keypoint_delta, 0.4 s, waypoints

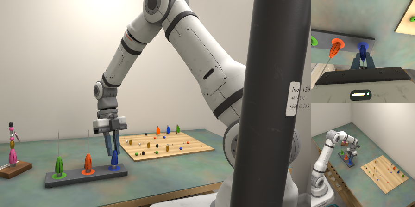R -133 296 740, 21 95 -25, 78 0 63, 17. Base. Camera 376, 1 15 99, 100 -6 0

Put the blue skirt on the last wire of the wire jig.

R500502500491500494509499508 B500500500
